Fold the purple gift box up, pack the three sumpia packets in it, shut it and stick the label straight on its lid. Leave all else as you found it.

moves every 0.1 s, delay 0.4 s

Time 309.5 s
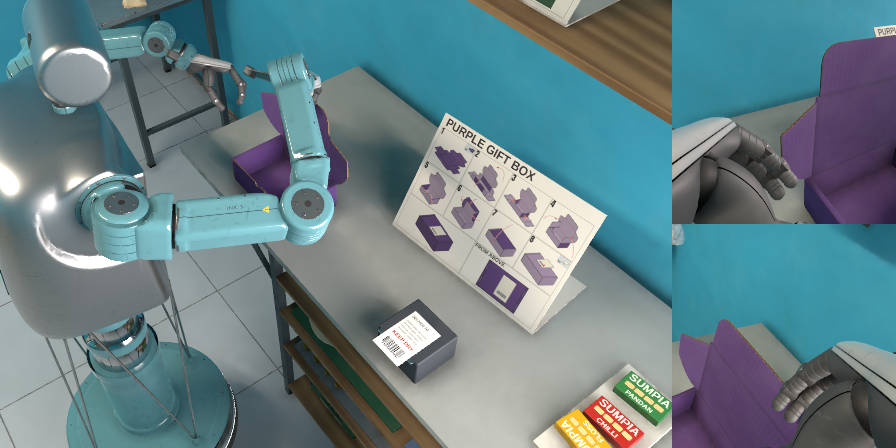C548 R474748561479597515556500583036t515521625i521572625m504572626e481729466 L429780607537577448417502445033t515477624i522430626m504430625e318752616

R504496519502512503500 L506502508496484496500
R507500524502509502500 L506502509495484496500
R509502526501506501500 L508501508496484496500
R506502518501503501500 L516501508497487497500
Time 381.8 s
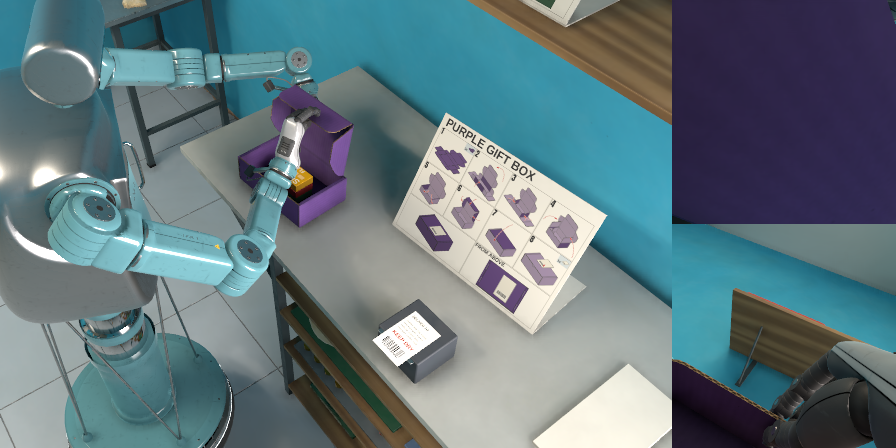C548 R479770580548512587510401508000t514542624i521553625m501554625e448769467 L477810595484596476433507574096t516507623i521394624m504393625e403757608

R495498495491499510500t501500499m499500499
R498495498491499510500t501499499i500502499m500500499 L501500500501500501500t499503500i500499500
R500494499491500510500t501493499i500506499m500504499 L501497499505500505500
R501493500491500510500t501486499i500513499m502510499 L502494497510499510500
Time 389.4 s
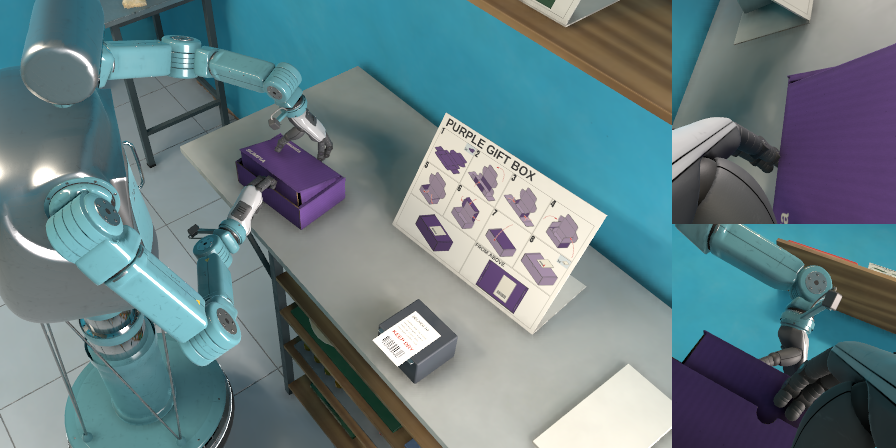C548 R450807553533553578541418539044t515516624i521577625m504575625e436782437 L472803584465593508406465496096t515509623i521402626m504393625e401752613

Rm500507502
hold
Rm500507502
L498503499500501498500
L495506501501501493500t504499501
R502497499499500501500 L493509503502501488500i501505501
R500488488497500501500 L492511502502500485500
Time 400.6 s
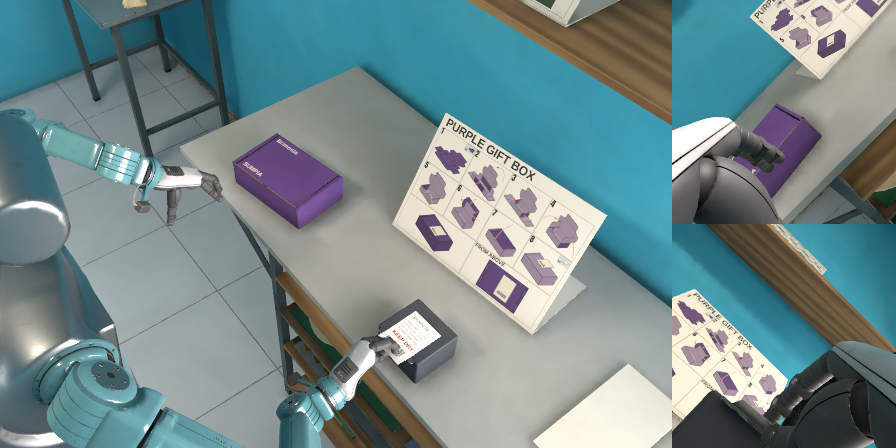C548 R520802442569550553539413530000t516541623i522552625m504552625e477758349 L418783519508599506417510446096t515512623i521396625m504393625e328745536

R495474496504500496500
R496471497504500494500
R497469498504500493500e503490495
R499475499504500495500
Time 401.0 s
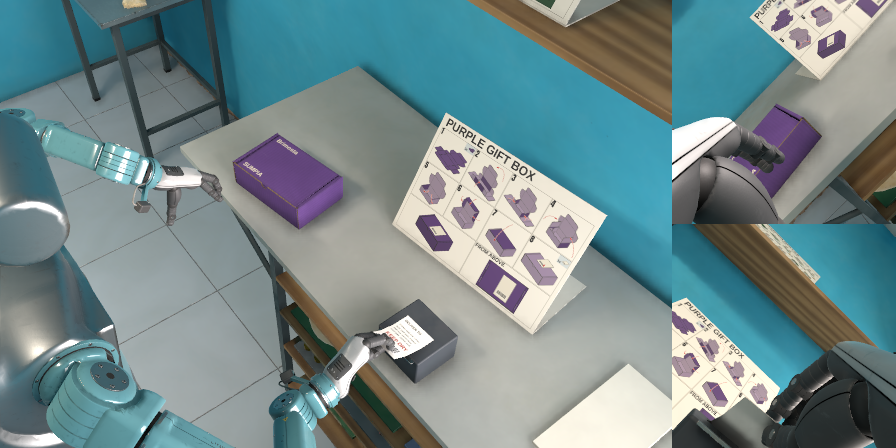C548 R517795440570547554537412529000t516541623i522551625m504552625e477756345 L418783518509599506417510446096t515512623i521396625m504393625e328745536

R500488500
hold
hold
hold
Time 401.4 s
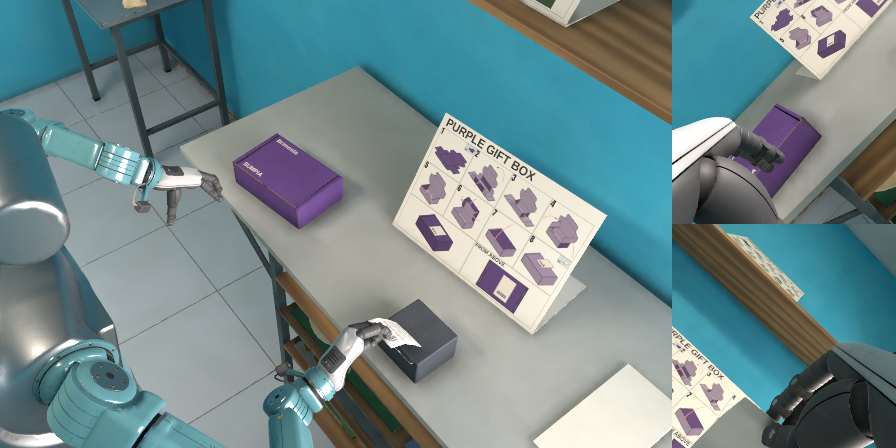C548 R515782438573538556530408524000t516541623i522551625m504552625e477752342 L418783518509599506417510446096t515512623i521396625m504393625e328745536

hold
hold
R499501501
hold
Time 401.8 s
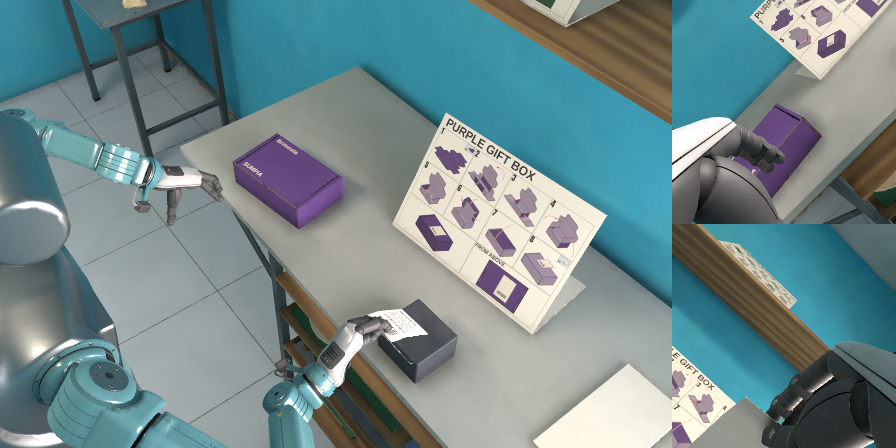C548 R515779438574536557529407522000t516541623i522551625m504552625e478751342 L418783518509599506417510446096t515512623i521396625m504393625e328745536

hold
hold
Rt503514494 B502502501
B509508506
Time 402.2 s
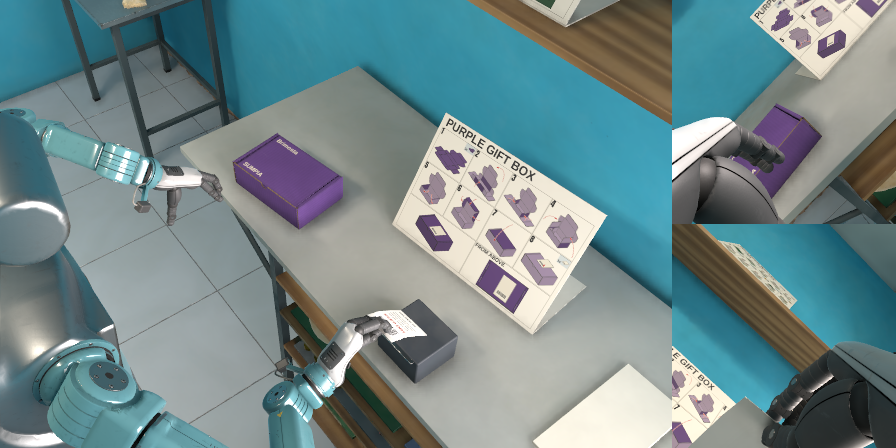C548 R515779439574536557529407522000t516541623i522551625m504552625e478751342 L418783518509599506417510446096t515512623i521396625m504393625e328745536

B518516513
B527524519
B534531524
B539537528
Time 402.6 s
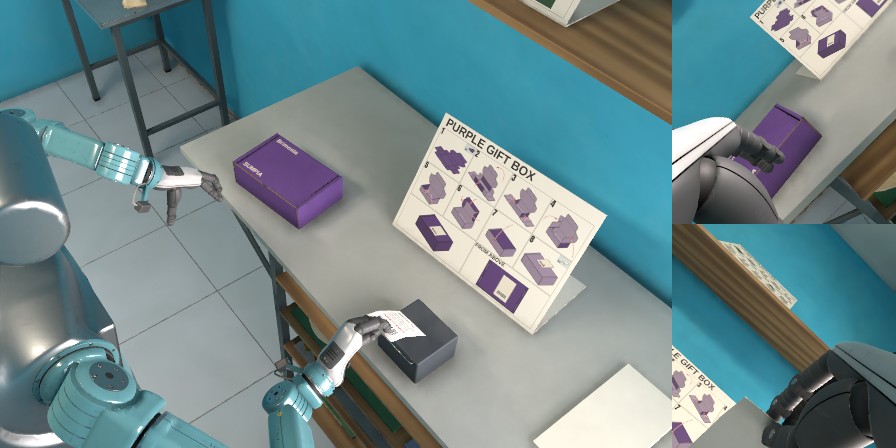C548 R515779440574536557529407522000t516541623i522551625m504552625e479751345 L418783519509599506417510445096t515512623i521396625m504393625e327745537

B543540531
R500500501 B545542532
B546542533
B544541532
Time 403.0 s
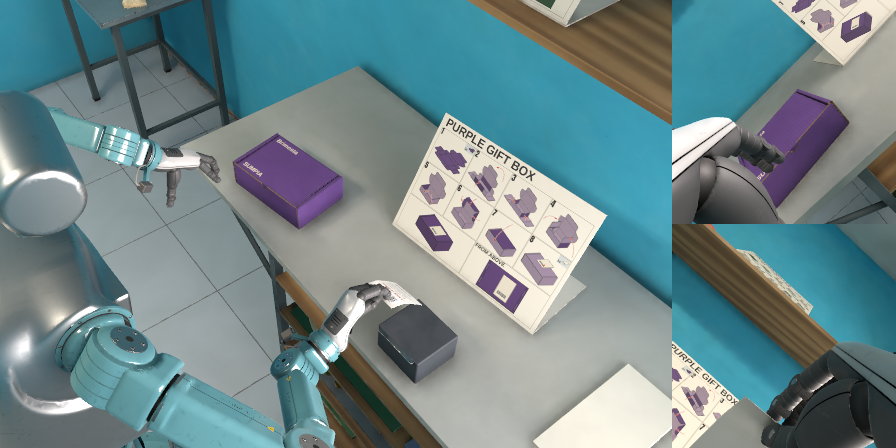C548 R516779462571536561527407523000t516541623i522551625m504552625e484751363 L415783536508599506420510441096t515512623i521396625m504393625e324745548

B540538529
B535533526
B529526521
B521519515
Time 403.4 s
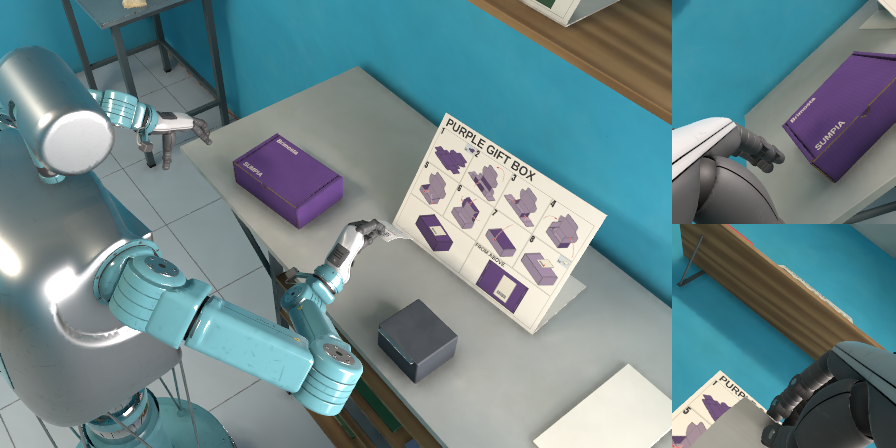C548 R514779504564536568525407526000t516541623i522551625m504552625e492751402 L406783567508599507426510433096t515512623i521396625m504393625e314745570

B513511509
hold
hold
R493501502 L513499498502507501500t500497501i500501500m501501500 B500500500
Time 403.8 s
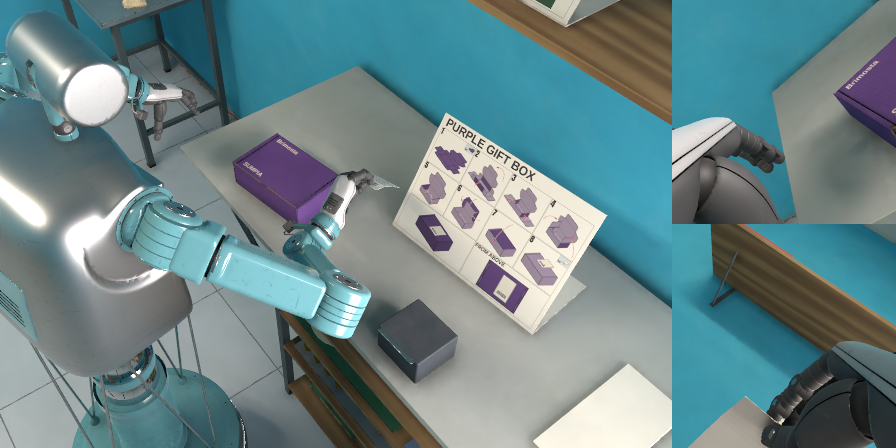C548 R509779538559536572523407528000t516541623i522551625m504552625e496751434 L396783592507599507432510428096t515512623i521396625m504393625e305745587

R484502507500501500500 L525500498503514502500t500492502i500507501m501507500
R480503510 L530500500503516502500t500487501i500511500m500512500
R481502508501502499500i497487494 L530499498503516502500t500488500m500512500
R482502506 L530499496503517501500t500490499i501504498m500512500
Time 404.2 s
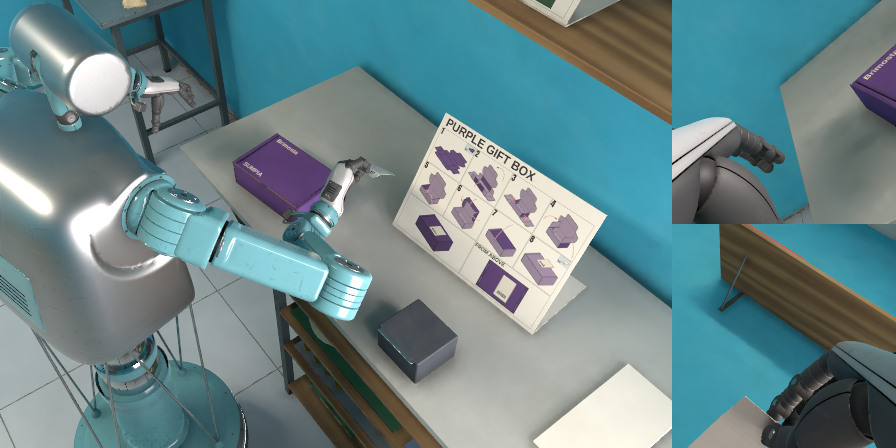C548 R508779544557536573522407528000t516541623i522551625m504552625e496751440 L394783596507599508433510426096t515512623i521396625m504393625e303745591

R481503508 L530500498503517501500t499490500i501506499m500512500
R481502509501501500500i502489495 L529499499503517502500t499487500i500511500m500512500
R481502508e495509515 L529499498503516502500t500487500i500512500m500512500
R482502507500501499500 L529499497503516502500t500489500i500512500m500512500
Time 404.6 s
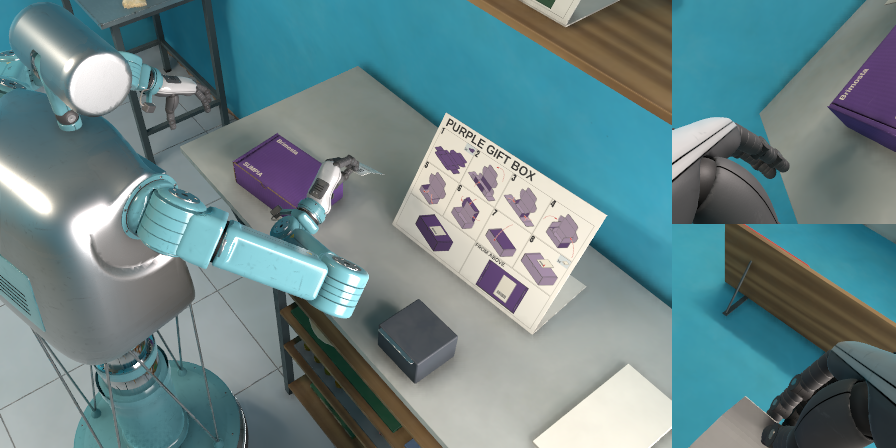C548 R500780547559535573522406527000t515541623i519551625m504551624e494757446 L407782596506599511417511446076t516498624i521409626m504406625e314748594

R482502508500501499500t501515494i500488494m500497498 L530499498503517501500t500498500i500502500m500502500
R481503508500501500500 L530500498503517501500t501487498i500509499m500505499
R481503508501502500500 L529500498503516502500t500499500i500504500m500503500
R481503508 L529499498503516502500t500497500m500503500
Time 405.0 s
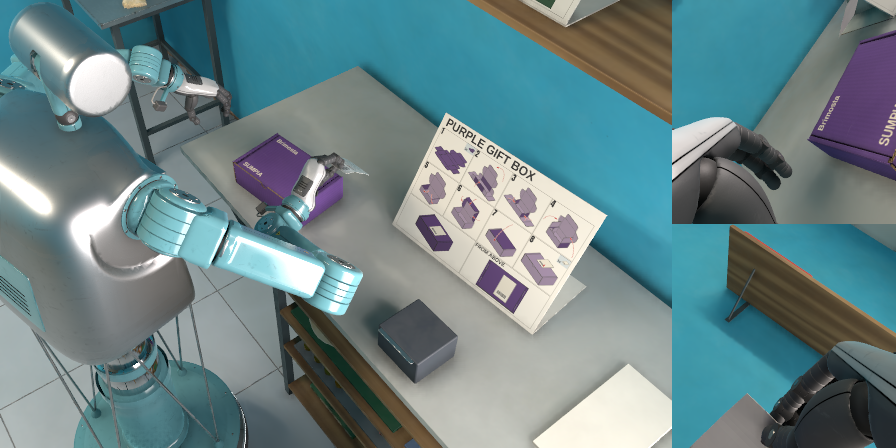C548 R492781551560534572522406526000t517541623i521551625m504550624e492761452 L420782596506599514406510469049t515484624i521420625m504421626e325749596

R481503508500501499500m501494497 L529499498503517501500t501486497i499510498m500507499
R481502508500501499500e492508515 L529499498503517501500t500501500i500501500m500501500
R481502508 L530499498503516502500i500498500m500499500
R482502508501501500500 L530500497503516502500
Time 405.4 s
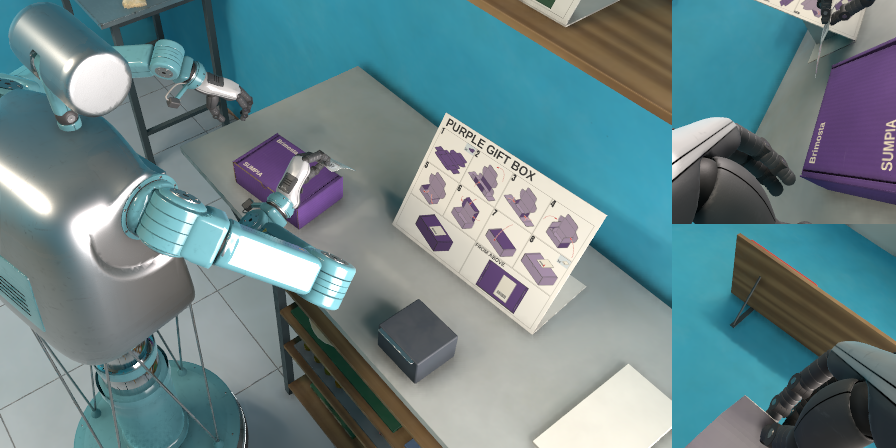C548 R484782554562533571522406525000t517541623i523550624m504552625e488767458 L433782595506598517401508493035t515477624i521428625m504427625e337748597

R482503507501502500500 L530501494503515501500
R481502507 L531505488503511501500
R481502508500501499500 L533510482502506501500e533499489
R482503508 L534513476501503500500e533501486
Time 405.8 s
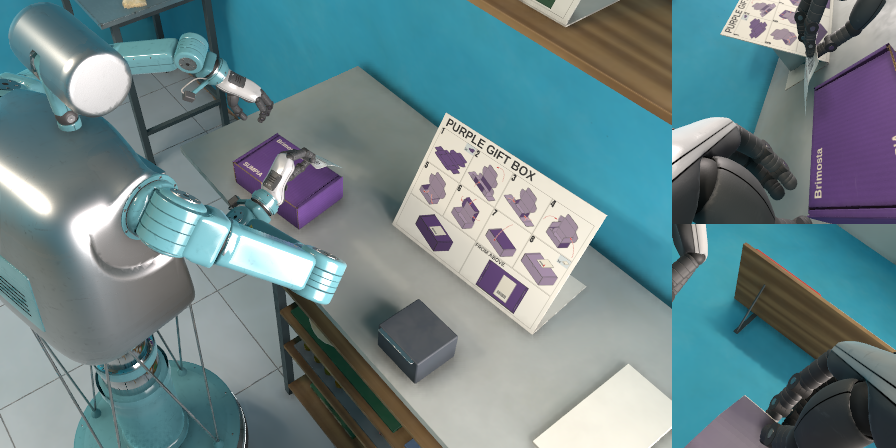C548 R476783557563533570522405524000t517541623i523550624m504552624e485769463 L444782594508598518401505515030t515475624i521430625m504429625e346746597

R482504507500501500500 L535514473
R486507506501501500500 L535515471
R491511505 L533515472
R495516502e492504505 L520510482
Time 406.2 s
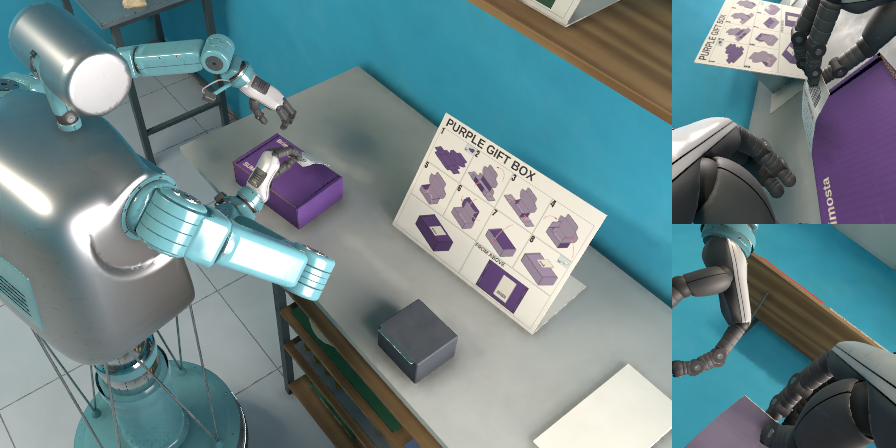C548 R467784560565531569522405523000t517541623i523550624m504552624e478775469 L460785589509597521405502532036t515478624i521428625m504428625e364745592

R496518499500500499500e493504503 L507503493
R495518497501500499500e493505500 L500500500
R495518495501500499500 L499502501
R496518494501500499500 L500514501
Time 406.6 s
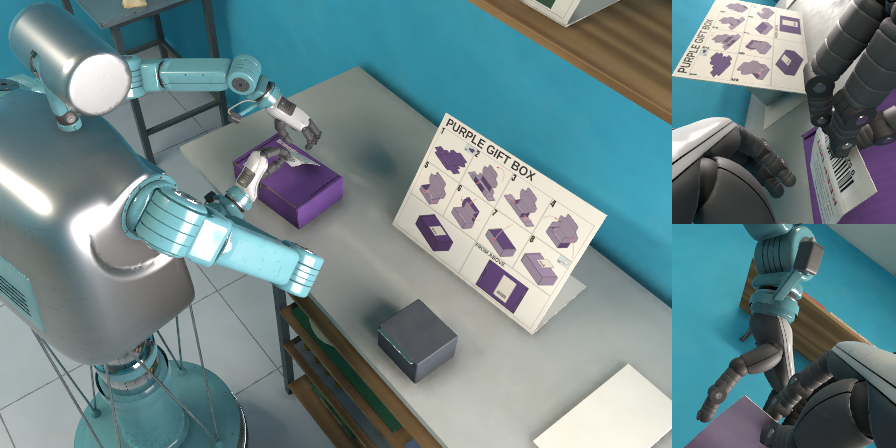C548 R462788563566531569522405522000t517541623i523550624m504552624e473778473 L474791577509597520405502533036t515478624i521428625m504428625e377747583

R495517495501500499500 L500527500
R496511497 L500528500
R499504499 L500520500
Rt499515494i497488494 L500510500
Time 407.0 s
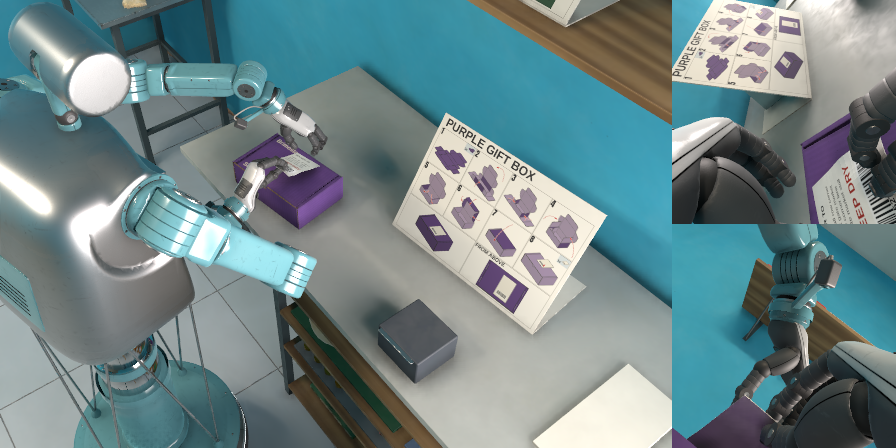C548 R461796561567529569520404521000t517541623i523550624m504552624e469780472 L475792577510597521405503532036t515478624i521428625m504428625e377748583

hold
L498497499i500499501
L496491497
L491491492
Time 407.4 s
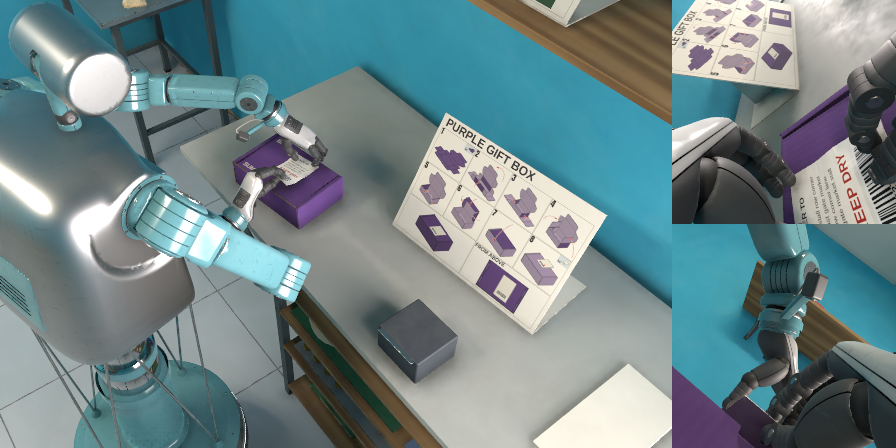C548 R459800560567528569519404520000t517540623i523550624m504552624e468782472 L475802577510597520405503532036t515478624i521428625m504428625e377752581

L486497487
L489507489
L496513496
L500510499
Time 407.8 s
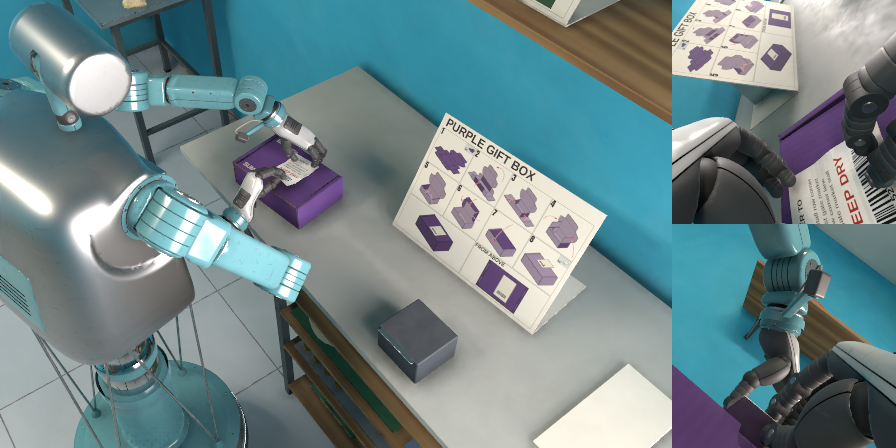C548 R459800560567528569520404520000t517540623i524550624m504552624e468782472 L474800576510597521405503532036t515479624i521428625m504428625e376751581

L500506500
L499506500
Lt501500501
Lt502500501i501499500
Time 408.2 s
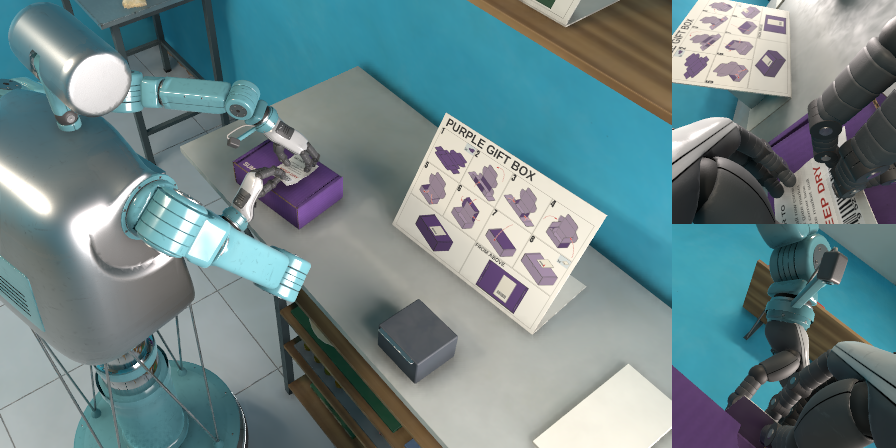C548 R459800560567528569520404520000t517540623i524550624m504552625e468782472 L470801572510597521405503532036t515479624i521428626m504428625e373754582

hold
Rt499512496i496490496m500496498
R500498500t500504499i498497499m500498499
R500496501t500499500i501500500m500501500 Lt503501500
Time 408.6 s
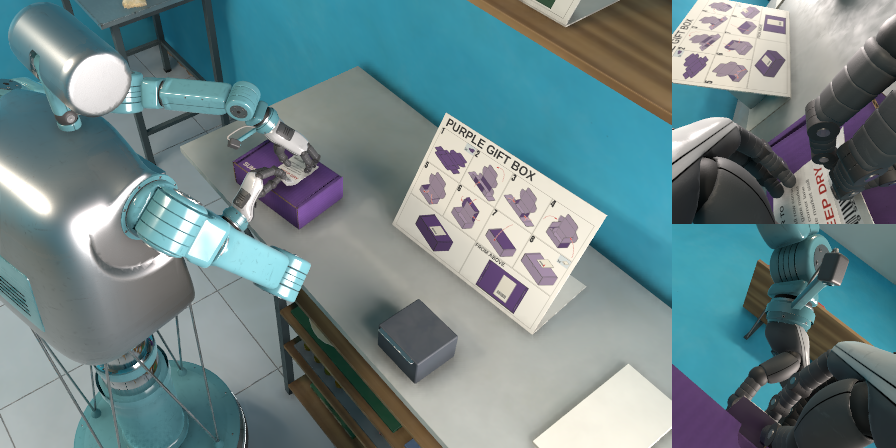C548 R459800560567528569520404520000t517540623i524550624m504552625e468782472 L470801572510597521405503532036t514479624i520428625m504428625e373754582

R501496500i502501500
R500496500t500499500i502502500m500502500
R499496499t500499499i501503500m500503500
R498496498t500496499i501508500m500508500
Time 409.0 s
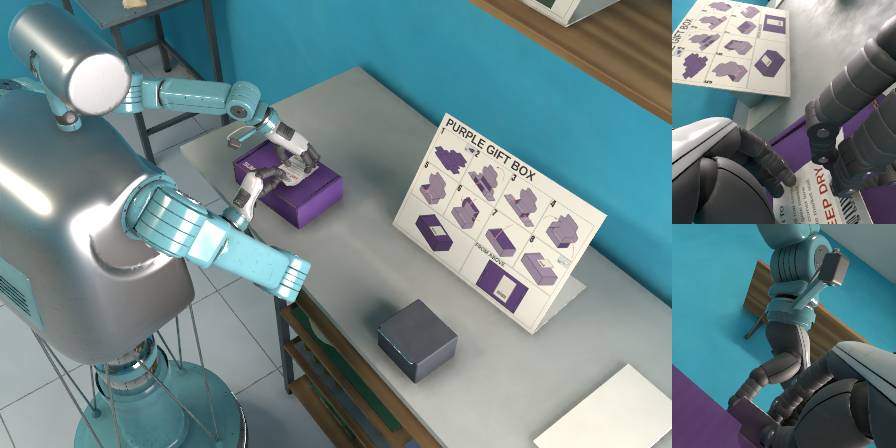C548 R459799560567528569520404520000t516539624i522550624m504552625e468781472 L470801572510597521405503532036t514478624i521428625m504428625e373754582

R498497497t499490499i500514501m500513500 Lt504501501
R496497497t498491499
R495497496t498493499i498508501
R494498495i497504500
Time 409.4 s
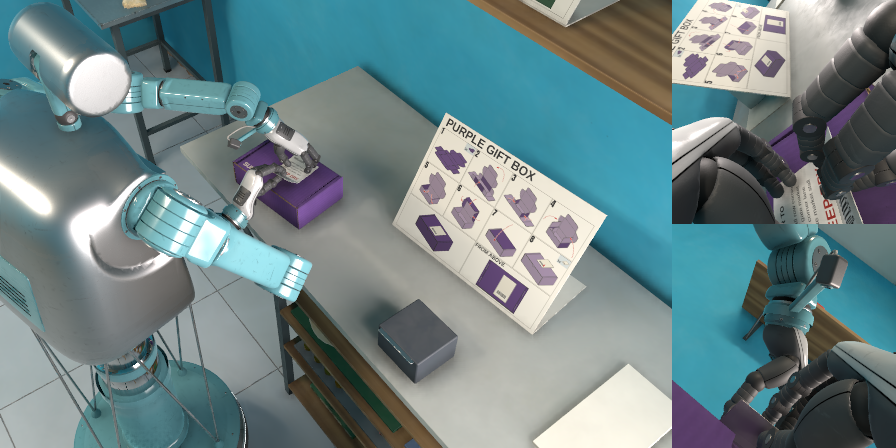C548 R459798560567528569520404520004t517534625i524552624m504554625e468781472 L470802572510597521405503532036t514479624i521428625m504428625e373754582

R494500494
R493500493t499501499
R491500491t499502499e496506491 Lt499499500
R490499490t498503499e495507489 Lt498499500e498499502
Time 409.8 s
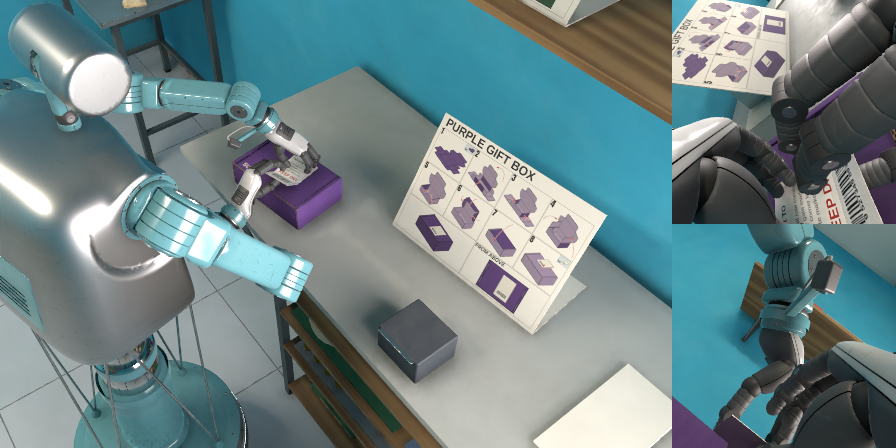C548 R459796559567528569519404520029t516522624i524565625m504566625e469781472 L470801572510597521405503532037t516479625i522428625m504428625e373754582

R492499492t498504499 Lt497499499i499500500
Rt498505499
Rt499506499 Lt497499499
R499500499500500500500t500507499
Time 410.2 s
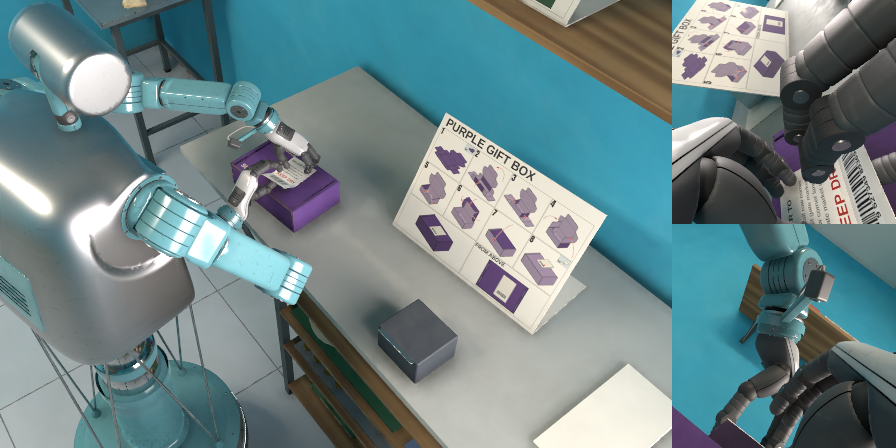C548 R457796557567527569519404519032t515520624i521567625m504567625e468782470 L470801571509597520405502532037t519480625i522427625m504428625e373754582

R499500499t500507499 Lt498499500
Rt500507500
Rt500504500 Lt500500501i500498501
R501498500t501501501 L499507503
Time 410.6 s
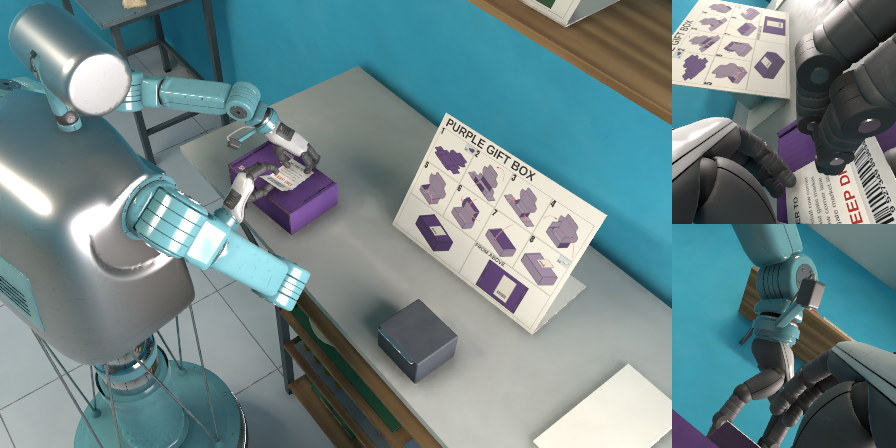C548 R455796555567527569519404520031t514521624i521567625m504567625e467783468 L470802571510597520406503533036t515479624i521429625m504428625e372753583

R501496500 L500508503
R500495500t501499500 Lt501501500
R499496500
R499497499 Lt501502500i500497500
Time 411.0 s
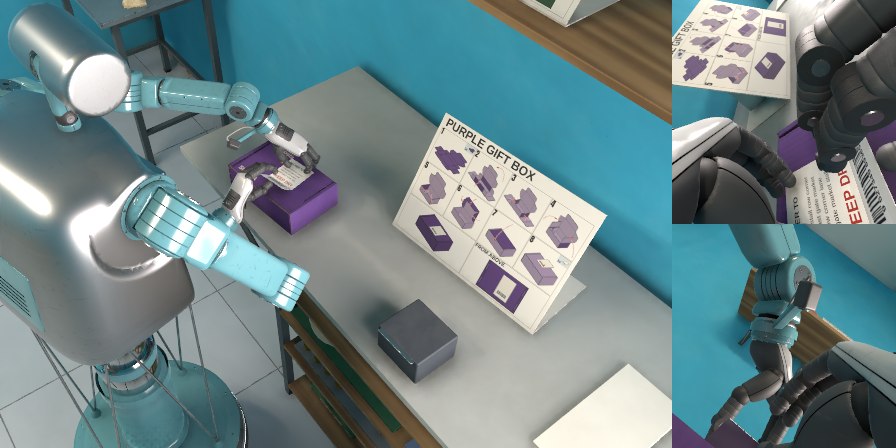C548 R454795555567527569519404519025t514527624i521567625m504567625e467783468 L470802571511597520406504533035t514478624i521429625m504428625e372753583

R497498497
R494499495
R493500494e495505493 Li500497501
R495500496 Lt502502500
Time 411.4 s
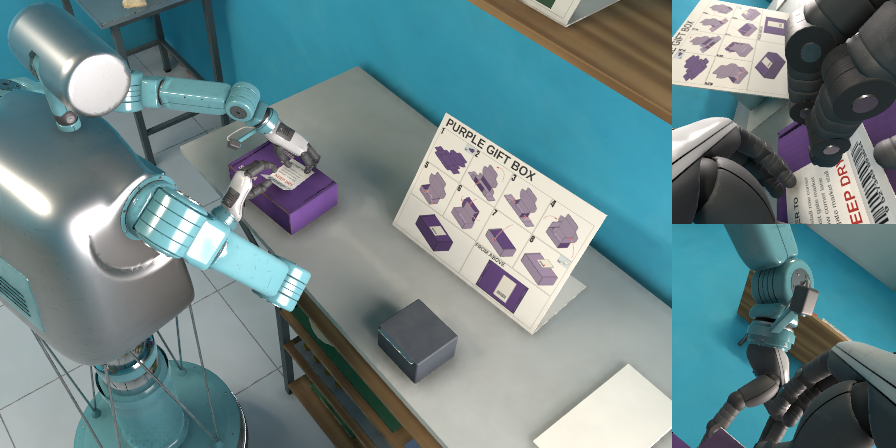C548 R454793555567528569519404520025t515526624i521567625m504567625e468783468 L470802571511597520406504533035t514478624i521429625m504428625e373753583

Li501496501
Lt502502501
hold
hold
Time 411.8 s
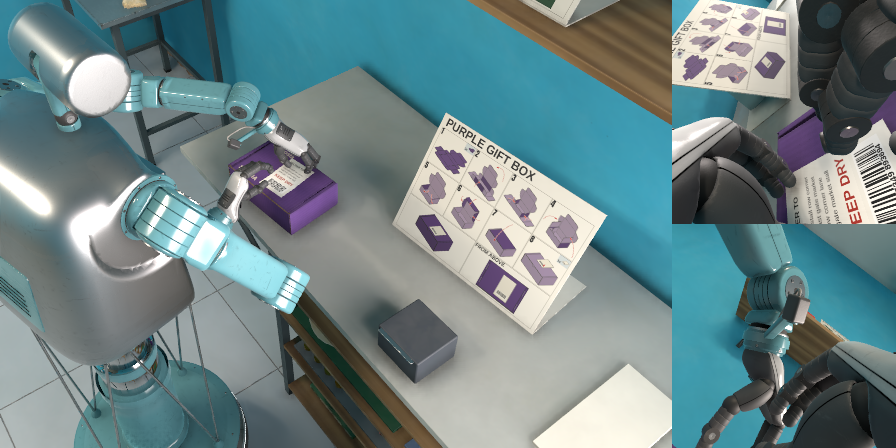C548 R452793553567528569519404520026t515526624i521567625m504567625e467784466 L470802571511597520406503533035t514478624i521429625m504428625e373753583

Li500496501
hold
R501500501
Li500495501
Lt501503500
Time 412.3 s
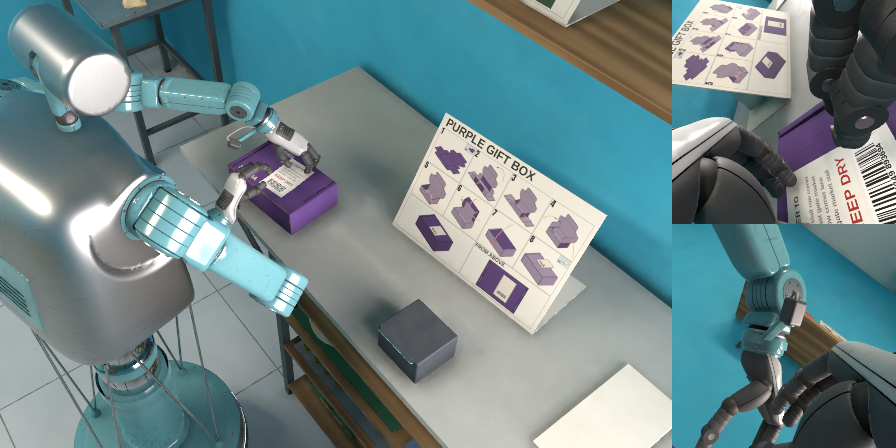C548 R451793552567527569519404520026t515526624i521567625m504567625e466784466 L470801571511597520406503533035t515478624i522428625m504428625e373753583

hold
Li499495501
R497499491e498503490 L499503502
R490495477e495507477 L499495502t501503501
R490491466e499505471 L495491496500501501500i500495501
R498488462e503500464 L489491485500504500500t500499500i501500500
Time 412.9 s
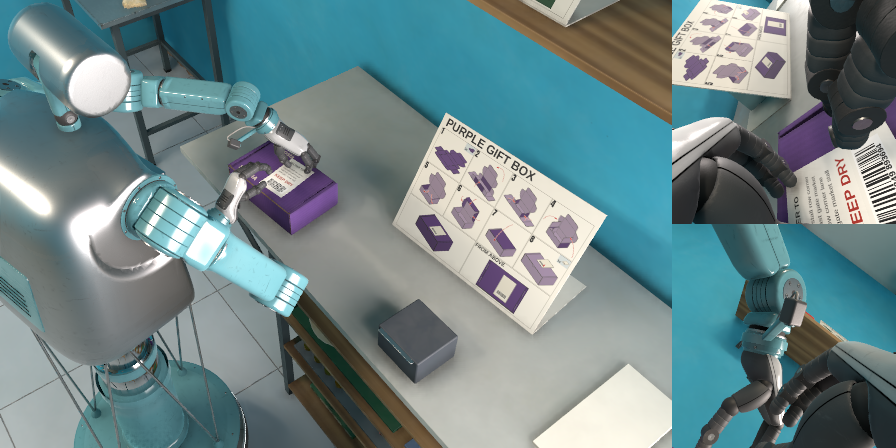C548 R451792552567527569519404520026t515526624i521567625m504567625e466784466 L470802571511597520406504533035t515478624i521429625m504428625e373753583

R507487461e509495461 L483496480t499498499i501503499
R513486461 L480501479500502500500i500504499
R517485461 L484508485
R518485462 L492513493
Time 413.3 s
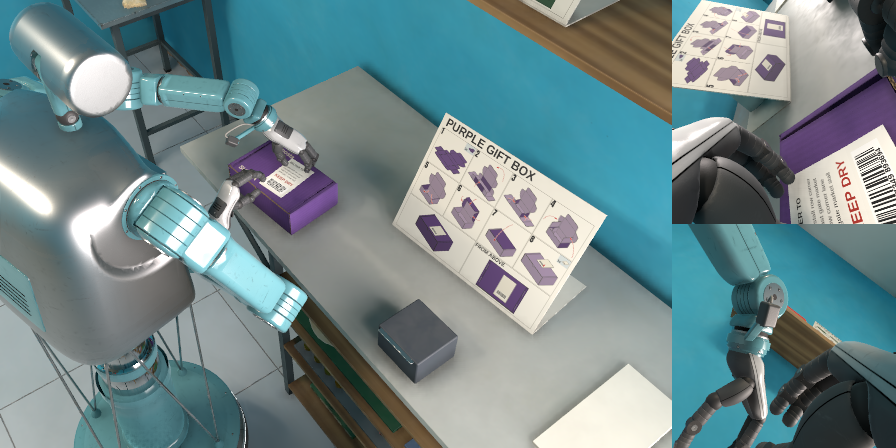C548 R449790542567528569520404520026t515526624i521567625m504567625e466786458 L469799570510597520406503534041t516481625i521423626m504428625e372752584

R513490471 L498513498
R506496487
L499500500t500499500i500501500
L498492500t501494499i500504499m500502499
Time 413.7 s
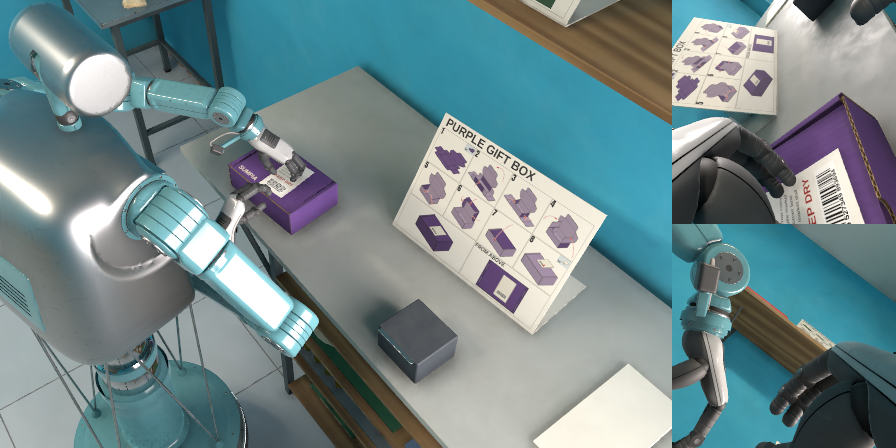C548 R455783525567528569519404520026t515526624i521567625m504567625e472782442 L462801563511597520407503537037t515479624i521427625m504428625e367755586

R500500500 L493489495t501488498i500508499m500504499
L487493488t500501500i500498500m500500501
L487504488t500505501m500498501
L493512494
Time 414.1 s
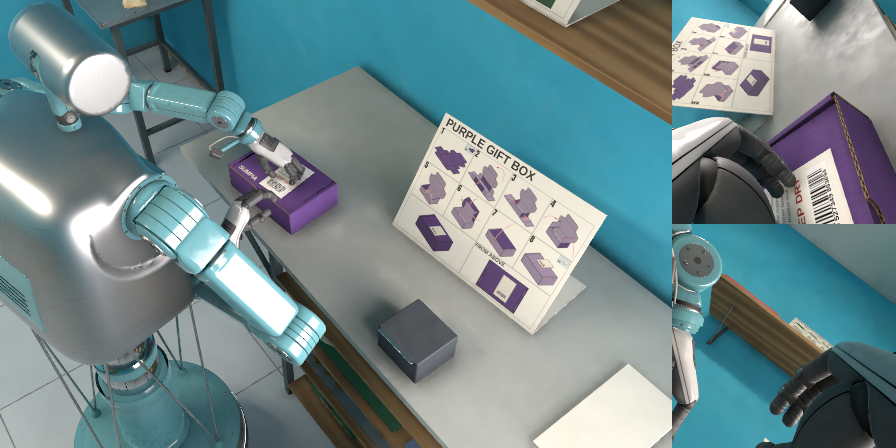C548 R457781519567528569519404520026t515526624i521567625m504567625e475778435 L461802562511597520407503537036t515479624i521428625m504428625e366756585

L498513498t500503501
hold
L499493501
L497477503i501499501
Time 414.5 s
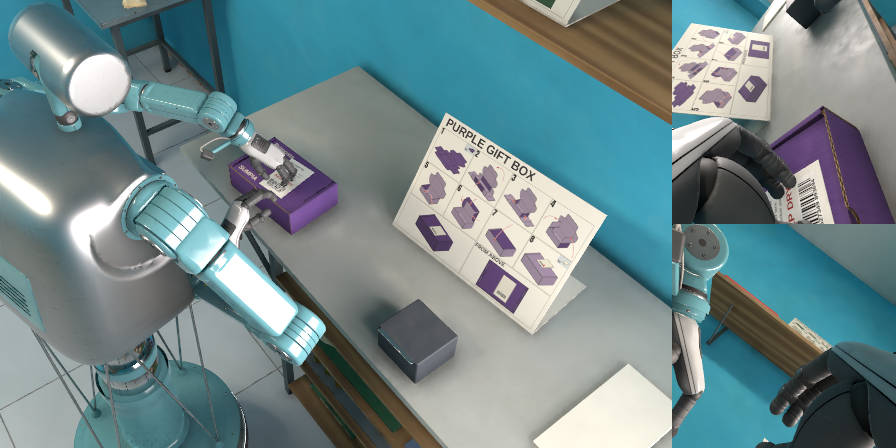C548 R457781519567528569519404520026t515526624i521567625m504567625e475778435 L457800558511597520407503537034t515477624i521429625m504428625e364756586

L490466509
L480469516
L473475523i500501500
L469480527
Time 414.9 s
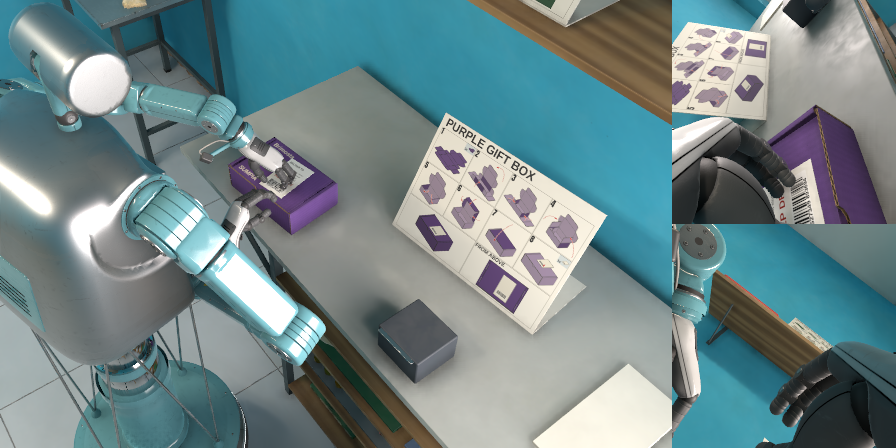C548 R457781519567528569519404520026t515526624i521567625m504567625e475778435 L456798559511597520407503537037t515479625i521427625m504427625e363756587

L466481529e463484517
L465481529e462483515
L466481529e462484511
L466482529e462485508
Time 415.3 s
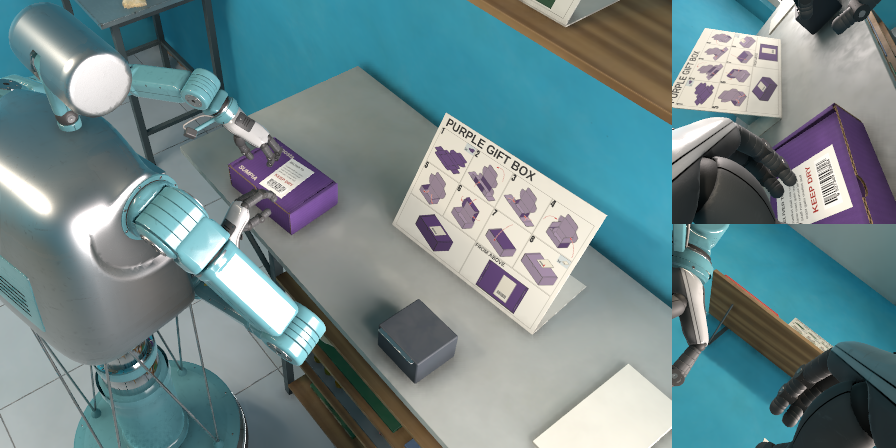C548 R457781519567528569519404520026t515526624i521567625m504567625e475778435 L447787566511597520407503537037t515479625i521427626m504427625e356751592

L475486521
L489494509
L498499502
hold
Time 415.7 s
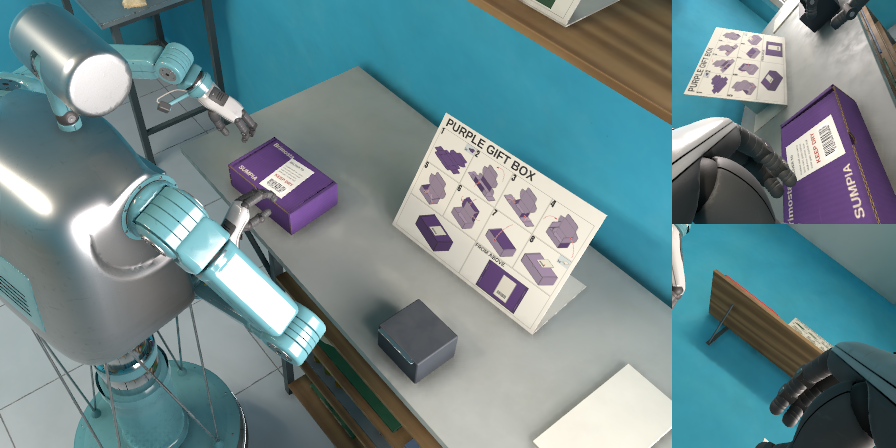C548 R457781519567528569519404520026t515526624i521567625m504567625e475778435 L431778580511597520407503537036t515479625i521428626m504427625e335743599

hold
hold
hold
R499500500 L501501500
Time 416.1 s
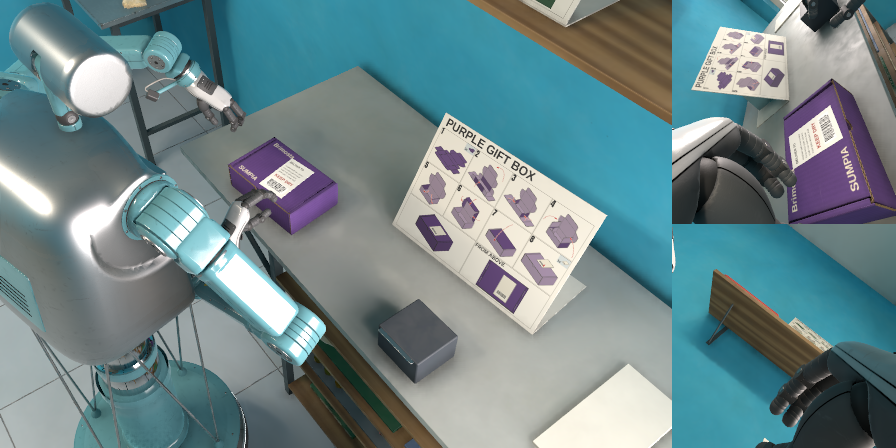C548 R457781519567528569519404520026t515526624i521567625m504567625e475778435 L428777582511597520407503537036t515479625i521428626m504427625e332742599

hold
hold
hold
hold
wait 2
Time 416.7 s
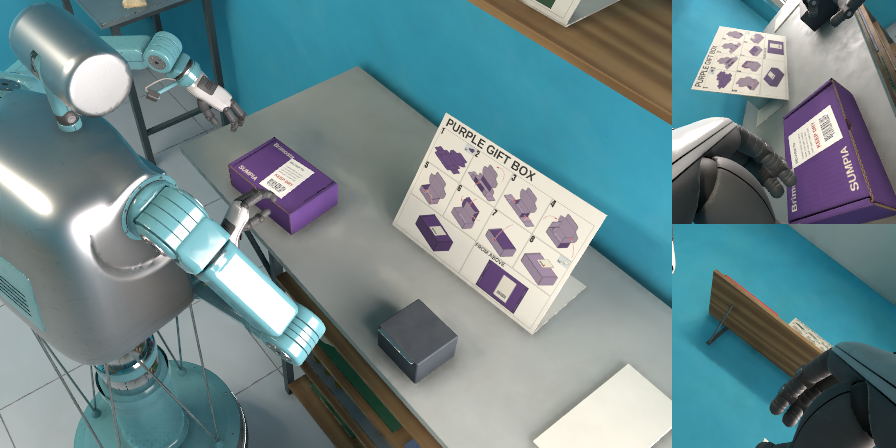C548 R457781519567528569519404520026t515526624i521567625m504567625e475778435 L428777582511597520407503537036t515479625i521428626m504427625e332742599

hold
hold
hold
hold
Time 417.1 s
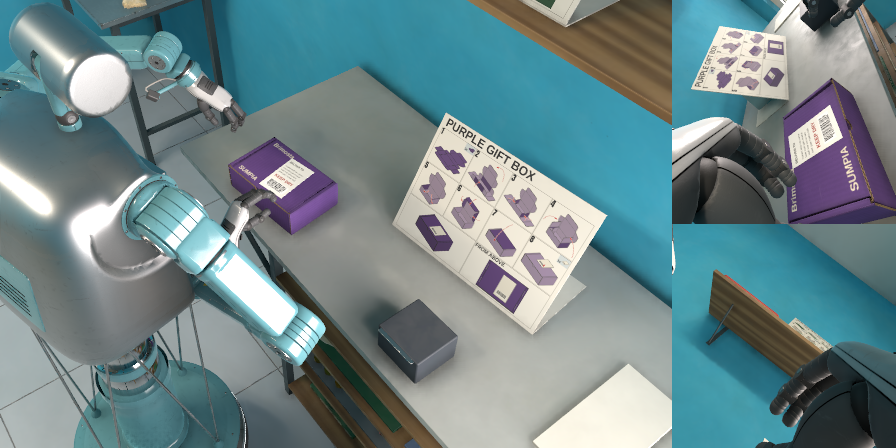C548 R457781519567528569519404520026t515526624i521567625m504567625e475778435 L428777582511597520407503537036t515479625i521428626m504427625e332742599

hold
hold
hold
hold
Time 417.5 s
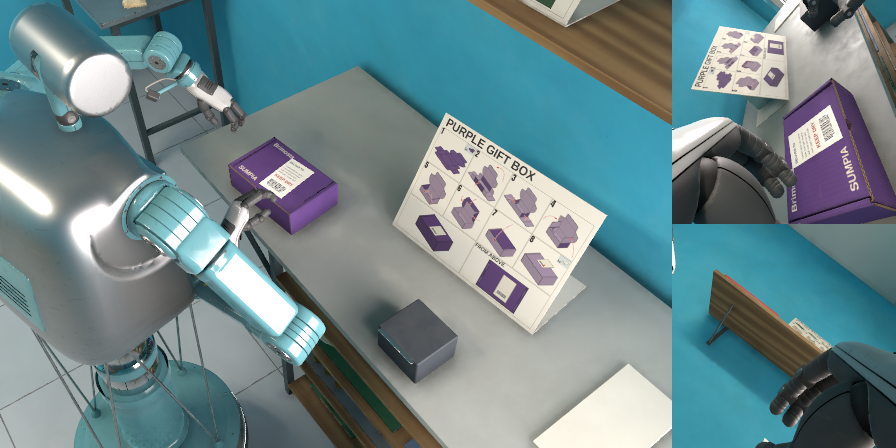C548 R457781519567528569519404520026t515526624i521567625m504567625e475778435 L428777582511597520407503537036t515479625i521428626m504427625e332742599

done
